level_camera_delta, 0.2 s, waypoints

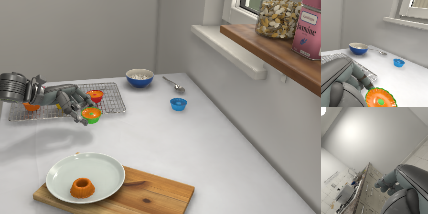R -633 299 155, 99 7 -13, -13 -1 -99, 114, tips 18 -13 147, 25 124 148, 5 125 149, -15 125 145, -33 123 122. L -201 565 985, 73 67 -11, -27 13 -95, 33, tips 18 -20 148, 18 -89 149, 8 -53 79, -12 -50 70, -25 -48 64. Camera 629, 3 47 88, 100 -5 0

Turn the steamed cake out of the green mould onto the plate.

R500500500 L515483455515548496485t501494499i501506499m500500500r500500499l501500500
